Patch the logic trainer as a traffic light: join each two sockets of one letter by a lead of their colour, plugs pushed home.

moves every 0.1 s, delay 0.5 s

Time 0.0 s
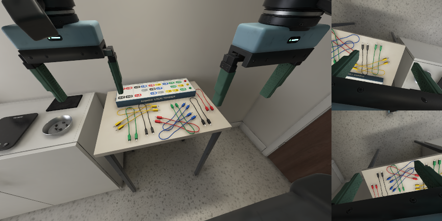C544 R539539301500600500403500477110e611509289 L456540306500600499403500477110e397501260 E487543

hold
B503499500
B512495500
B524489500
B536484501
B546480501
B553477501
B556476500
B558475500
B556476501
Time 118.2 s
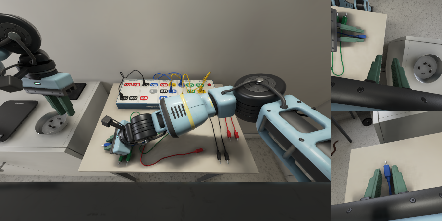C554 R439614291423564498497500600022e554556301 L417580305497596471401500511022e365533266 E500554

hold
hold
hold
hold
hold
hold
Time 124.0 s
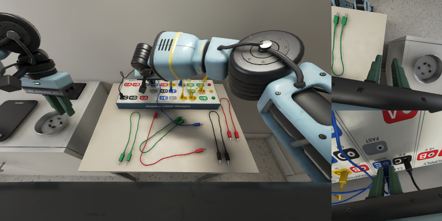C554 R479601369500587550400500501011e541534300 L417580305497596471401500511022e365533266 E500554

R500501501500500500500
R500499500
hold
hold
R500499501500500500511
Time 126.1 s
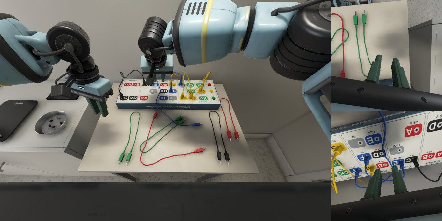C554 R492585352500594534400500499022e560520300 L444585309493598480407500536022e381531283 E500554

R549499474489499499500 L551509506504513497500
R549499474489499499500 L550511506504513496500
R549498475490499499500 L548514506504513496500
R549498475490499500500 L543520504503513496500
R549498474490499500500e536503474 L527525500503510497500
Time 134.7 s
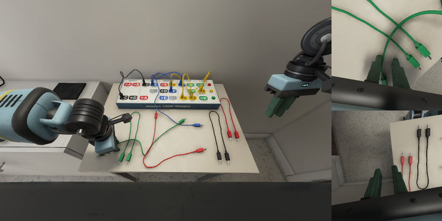C554 R584580304503596471400500491022e631525260 L448617291500600500534500406022e374547277 E500554

hold
hold
hold
L506498504502495497500
L512496508503490493500
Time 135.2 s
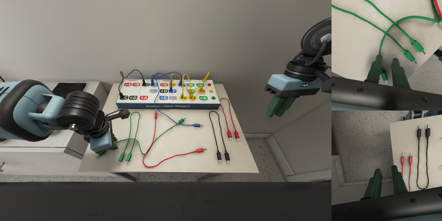C554 R584580304503596471400500491022e631525260 L448610291500600500534500406022e373544277 E500554

L516495511504487491500
L517495512505485490500
L518494512505485490500e502501501
L518494512506485491500e503500503
L518494513507485491500
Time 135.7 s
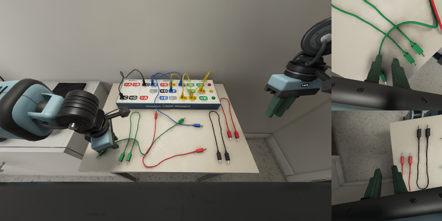C554 R584580304503596471400500491022e631525260 L450610292503600502538500408022e373544277 E500554

L518494513507484491500
L518494513508484492500
L518494512508485492500
L518494512509485493500
L518494512509485493500
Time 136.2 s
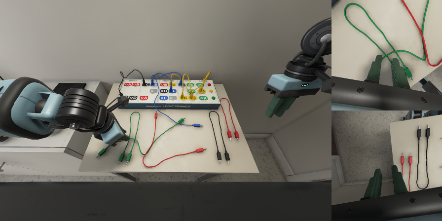C554 R584580304503596471400500491022e631525260 L460607299518597515562500422022e374545277 E500554

L518494512509484494500
L518495513509484495500e522507517
L518496513510485495500e525508517
L518496514511484496500e528511518
L517499514510484496500e532513517
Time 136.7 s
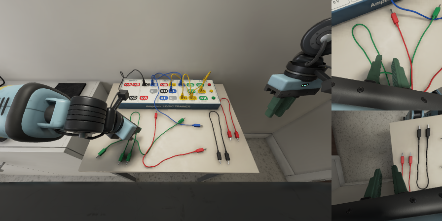C554 R584580304503596471400500491022e631525260 L469604306524590536582500443022e378549281 E500554

L517501514510484497500
L515505514511485498500
L512510513511485498500e533511511
L507515510510487499500e528503510
L503516508508491499500e522499507
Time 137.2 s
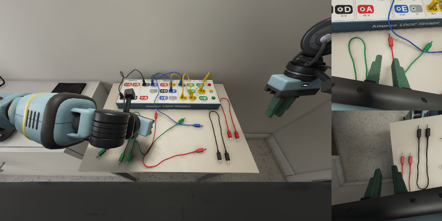C554 R584580304503596471400500491022e631525260 L479601313518579558595500470022e391554290 E500554

L501510504504495500500e511499504
hold
L500500500500500500500
hold
L499501501
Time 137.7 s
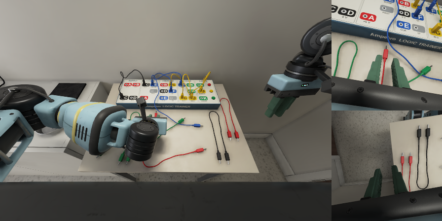C554 R584580304503596471400500491022e631525260 L486606320503566575600500496022e409560297 E500554

L499507506e500494502
L499514512e502490503
L500515514e502496501
L500513513e500502499
L500512509e500503499
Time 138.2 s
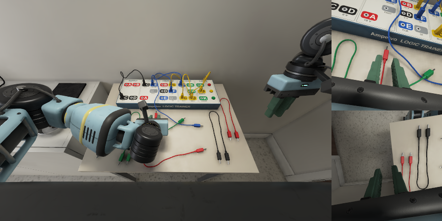C554 R584580304503596471400500491022e631525260 L486608320501564577600500499022e412560298 E500554

L500508507
L500505504
L500503503500500500478
hold
hold
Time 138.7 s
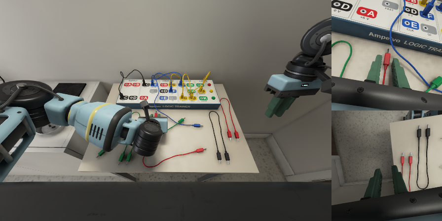C554 R584580304503596471400500491022e631525260 L485615326501564577600500499022e412558298 E500554

hold
hold
hold
L500500495494500500500
L499497489488498500500
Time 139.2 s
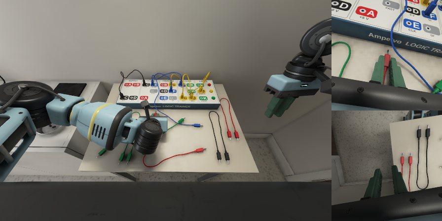C554 R584580304503596471400500491022e632525260 L485616328501564577600500499011e412558299 E500554

L498493487487493499500
L497490490488488499500
L498489493489486499500
L499488496489485499500
L499488497489485498500
L498487499489485497500e505494503
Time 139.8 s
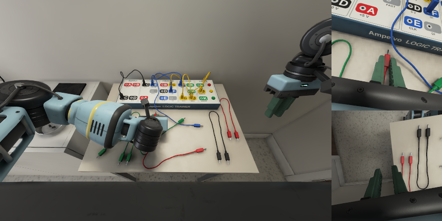C554 R584580304503596471400500491022e631525260 L485615325500570571600500500011e411557298 E500554

L498487501489485496500e503490503
L498487503489485496500e502484503
L497488505490485495500e500486502
L496489506490486494500
L495491507490486494500
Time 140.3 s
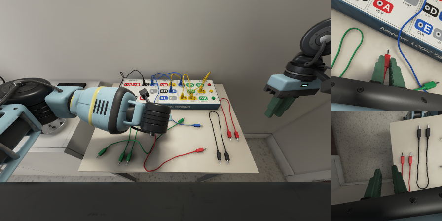C554 R584580304503596471400500491022e631525260 L484609322486584553597500525011e415557299 E500554

L495491508491485494500e494493499
L495492509491485493500e492488499
L494491510492485492500e493491499
L494493509492486492500e492499498
L494493509492486492500
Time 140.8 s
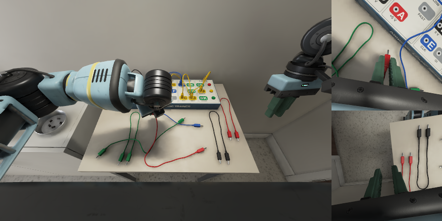C554 R584580304503596471400500491022e631525260 L482602324482594530586499551011e415551300 E500554

L494493510493486491500
L494493510494485491500
L494494510494485490500
L494494510494485490500
L494494510495486490500
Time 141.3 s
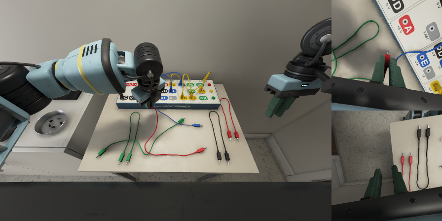C554 R584580304503596471400500491022e631525260 L480598328490599510568499573011e412548300 E500554

L493495510496486490500
L493495510496485489500
L494495510497485489500
L494495511498486489500
L493496511498486489500
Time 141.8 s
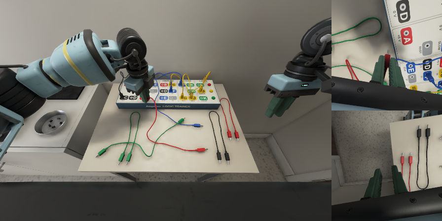C554 R584580304503596471400500491022e631525260 L476594334507600497545500589011e406550298 E500554

L493497511498485488500
L493498510499485488500
L493499511500485489500
L494501511501486489500
L495506509501486488500
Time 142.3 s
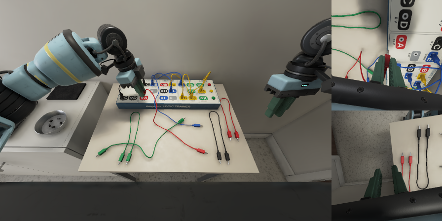C554 R584580304503596471400500491022e631525260 L473591339528596495519499598011e399553294 E500554

L496510506502486488500
L497514504502490489500
L499515501502495491500
L500510500501498495500
hold
